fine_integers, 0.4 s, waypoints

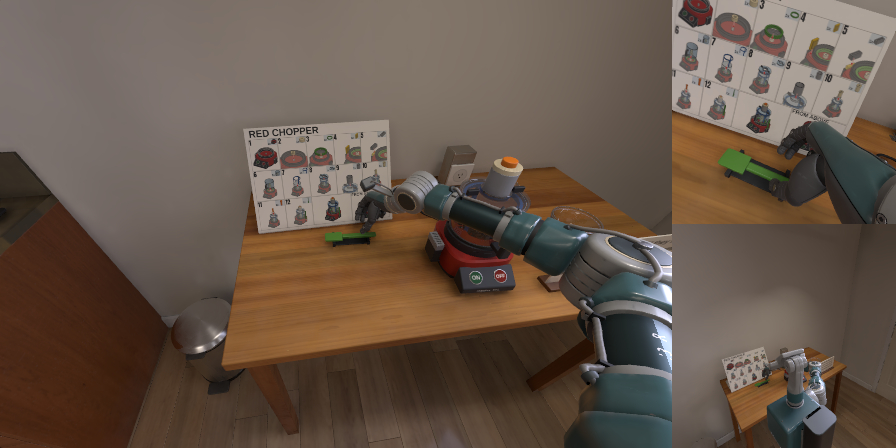R 674 -170 60, 3 38 -92, 100 -6 0, 36, tips 15 21 125, 24 72 125, 6 73 125, -10 40 66, -22 39 60. Base. Camera 137 -17 555, 74 -11 -67, -15 -99 0
67450,-16966,5972,-20748,-19483,-4172,3629,1463,2126,12468,2352,7235,12545,605,7275,12520,-969,4001,6590,-2150,3882,5983,0,0,0

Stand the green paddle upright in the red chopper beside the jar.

67325,-16636,5101,-20748,-19483,-4171,3638,1453,2154,12475,2350,7265,12577,594,7190,12591,-973,3997,6584,-2131,3878,5988,13,-17,2
